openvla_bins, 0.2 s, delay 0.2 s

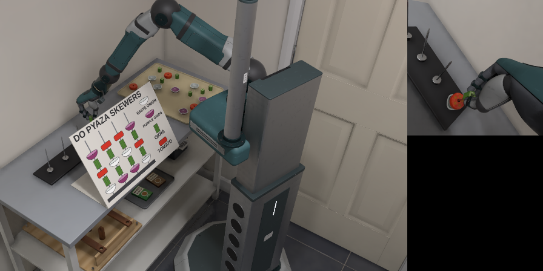R -452 -75 1895, 3 76 64, -97 -14 22, 9, tips 15 31 125, 21 56 125, 4 54 125. Base. Camera 1345, 5 -75 -66

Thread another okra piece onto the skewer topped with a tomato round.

128 136 134 126 129 127 0 128 128 128 128 128 128 128 128 128 128 128 128
